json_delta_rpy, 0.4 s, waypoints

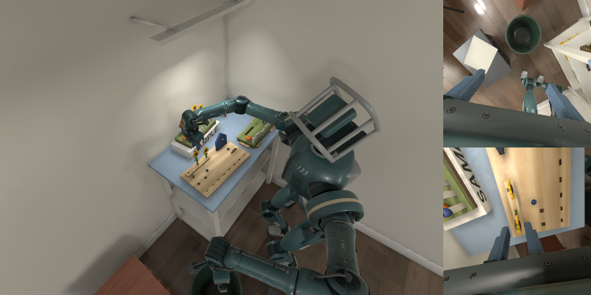R 563 -276 203, 0 0 -100, -69 72 0, 27. L 459 341 239, 0 0 -100, 0 -100 0, 110. Base. Camera 427 508 1060, 0 -66 -75, -100 7 -6

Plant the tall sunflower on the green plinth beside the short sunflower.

{"right": {"position": {"x": 10.7, "y": 6.7, "z": -9.2}, "rotation": {"roll": -0.3, "pitch": -0.5, "yaw": 0.0}}, "left": {"position": {"x": -0.2, "y": -0.2, "z": 0.1}}, "base": {"forward": -0.2, "left": -0.1, "turn_left": 0.0}}
